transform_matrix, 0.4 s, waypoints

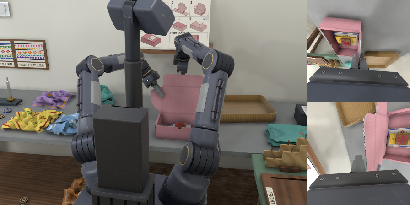R 635 -56 275, 56 8 -83, -83 -2 -56, 0. L 603 43 168, 2 -59 -81, 100 5 -2, 3. Base. Camera -960 -275 801, 90 21 -39, 22 -98 -1
right matrix: 0.060 -0.828 0.558 0.635 -0.996 -0.015 0.084 -0.056 -0.061 -0.561 -0.826 0.275; gripper: 0.000
left matrix: -0.053 0.998 0.017 0.603 0.809 0.053 -0.586 0.043 -0.586 -0.017 -0.810 0.168; gripper: 0.003
base: 0.000 0.000 0.000

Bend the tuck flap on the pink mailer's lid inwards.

right matrix: 0.060 -0.828 0.558 0.617 -0.996 -0.015 0.085 -0.057 -0.062 -0.561 -0.825 0.271
left matrix: -0.053 0.998 0.017 0.603 0.808 0.053 -0.586 0.043 -0.586 -0.017 -0.810 0.165; gripper: 0.000
